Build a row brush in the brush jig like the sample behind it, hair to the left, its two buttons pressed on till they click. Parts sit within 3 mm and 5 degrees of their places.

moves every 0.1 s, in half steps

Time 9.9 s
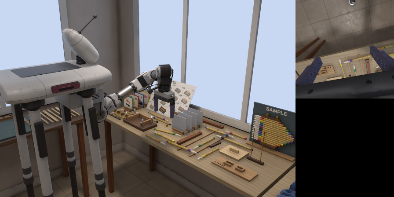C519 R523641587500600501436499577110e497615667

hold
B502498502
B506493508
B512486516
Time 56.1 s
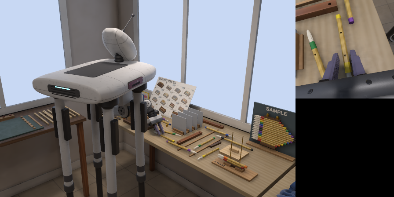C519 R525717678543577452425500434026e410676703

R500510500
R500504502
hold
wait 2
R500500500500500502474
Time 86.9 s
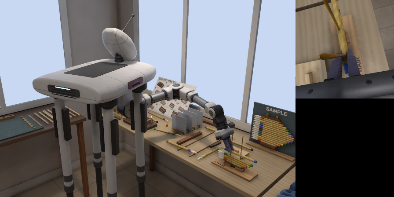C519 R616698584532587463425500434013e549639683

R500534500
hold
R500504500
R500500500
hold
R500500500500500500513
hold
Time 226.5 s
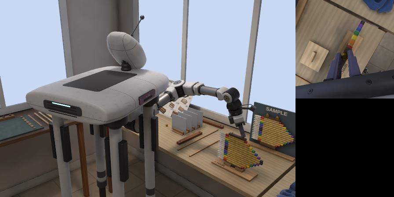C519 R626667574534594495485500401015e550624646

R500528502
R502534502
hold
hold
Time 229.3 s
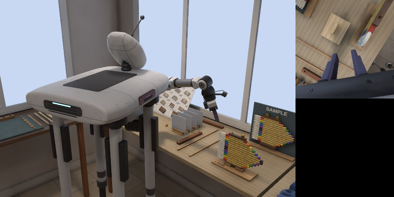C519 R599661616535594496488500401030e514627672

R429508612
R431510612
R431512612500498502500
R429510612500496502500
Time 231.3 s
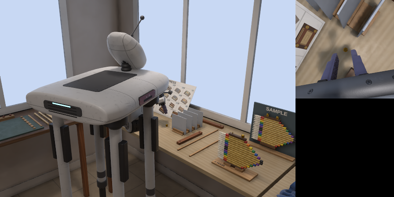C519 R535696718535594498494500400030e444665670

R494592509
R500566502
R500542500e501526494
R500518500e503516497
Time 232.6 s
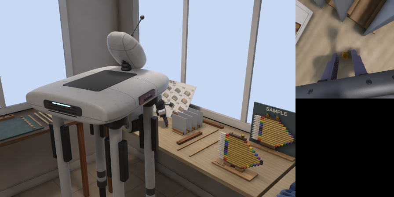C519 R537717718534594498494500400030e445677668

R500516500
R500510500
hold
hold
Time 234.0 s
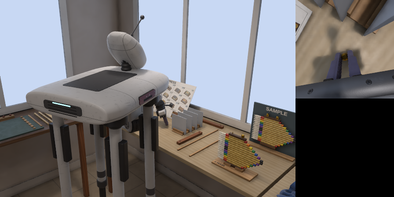C519 R537718718534594498494500400015e445677668

R500412498
R504384493
R510372484
R517374469e509442514
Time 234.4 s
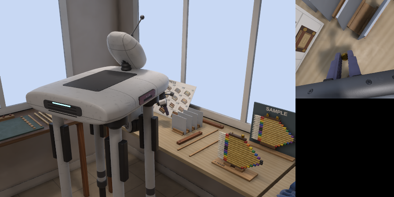C519 R538693716534594499495500400015e446666671

R527382451
R535396432
R545408415500502500500
R551420406
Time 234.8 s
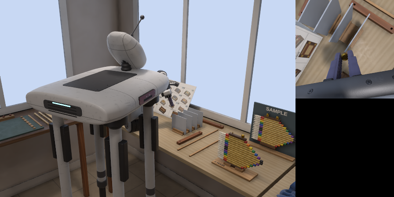C519 R546672702534594499494501400015e449655673

R552428401498504500500
R555436395
R556444391
R558450390500502500500
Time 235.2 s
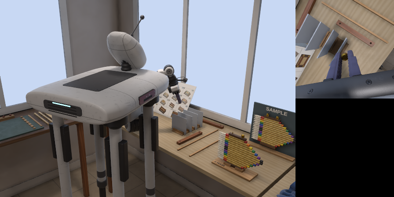C519 R555661683534594498493500400015e456645675

R559456388500504500500
R559460388498504498500e561462511
R559466386498504498500e570462509
R561474384
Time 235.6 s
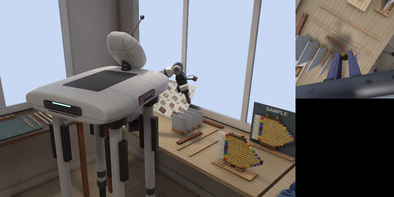C519 R569651657534594497490501400015e468636677

R562480382500504500500
R562486382
R562492380498504500500
R562496380
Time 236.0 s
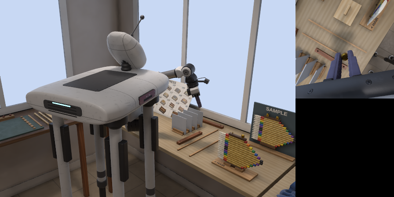C519 R582649633534594496488500401015e485626676

R562502382
R560508382500502500500e602464473
R562512382500504500500e615486469
R561516384e624506465
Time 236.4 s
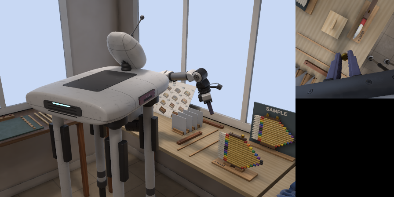C519 R592650612533594496487500401015e507618671

R561522384498502498500e618502456
R555528395e598494453
R545536413
R529538443
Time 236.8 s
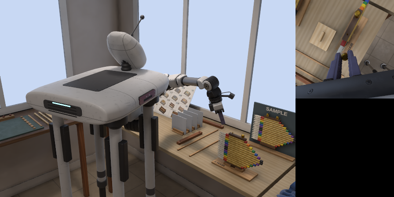C519 R604656590534594496486500401015e528618661

R514534472
R504524493
hold
hold
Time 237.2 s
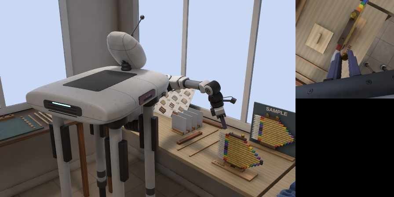C519 R605661587534594495486500401015e531619660

hold
R525504497
R551506492
R559510490
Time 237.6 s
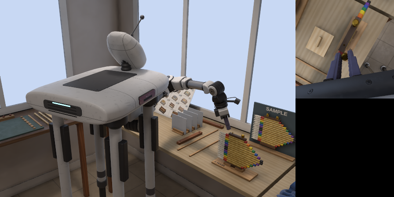C519 R610662586534594495486500401015e534619658

R547510492
R525510497
R508510500
R502510500
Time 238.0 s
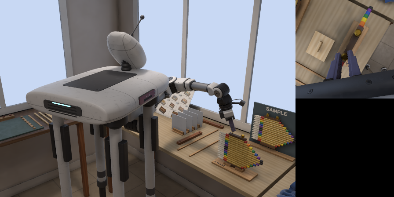C519 R616664585534594495486500401015e538621655

R500510500
R500510500
R500510500
hold
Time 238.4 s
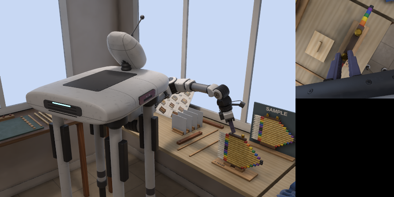C519 R617666585534594495486500401015e538621656

hold
hold
R500506500
R500512500
R500516500
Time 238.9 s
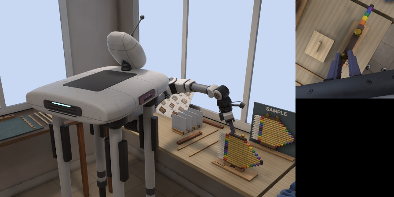C519 R617667585534594495486500401015e538622656

R500520500
R500526500
R502532502
R502532502
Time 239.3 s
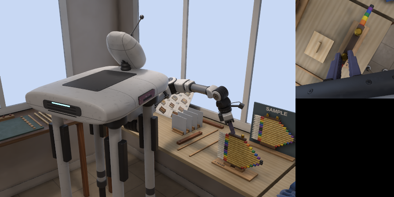C519 R616668585536593495486500401016e538622656

hold
R500518500501500504500
R502512500
R502506502
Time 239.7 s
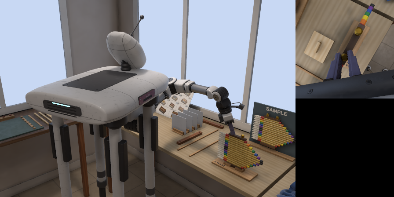C519 R616669585535594495486500401015e538622656

R502502502
hold
R500502500
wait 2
R500502500500500502540
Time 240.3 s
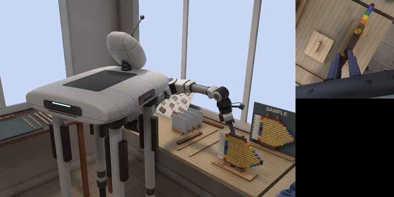C519 R617669585534594495486500401015e539622656

R500502500500500502540
R500502500500500502540
R500502500500500500540
R500502500500500500540
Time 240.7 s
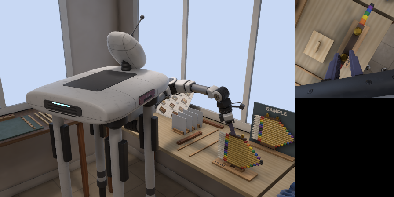C519 R617669585534594495486500401027e539622656

R500502502500500500533
hold
hold
R500500500
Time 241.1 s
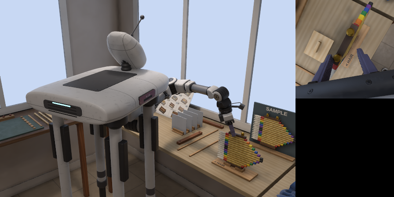C519 R616669585534594495486500401055e538622656

hold
hold
hold
R498492500
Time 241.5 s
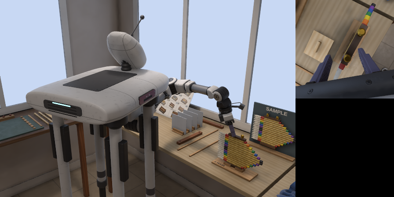C519 R616669585534594495486500401060e538622656

R496478501
R479456504499500494500
R454438506499500487500
R430432510497500483500e435480535
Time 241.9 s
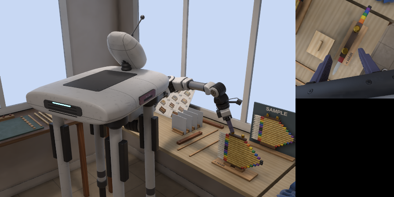C519 R612661585538592495486500401060e534619658

R416442513498500481500e424488541
R422460512499500484500e431496536
R441476508498500489500e448498526
R467488503499500496500e472502515
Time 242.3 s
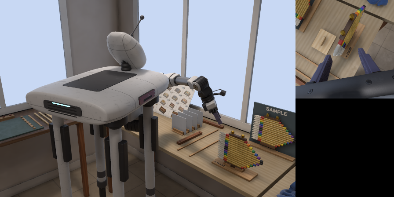C519 R598652588548587494486501401060e520617665

Re491502506
R498500500500500500500
R500500500
hold
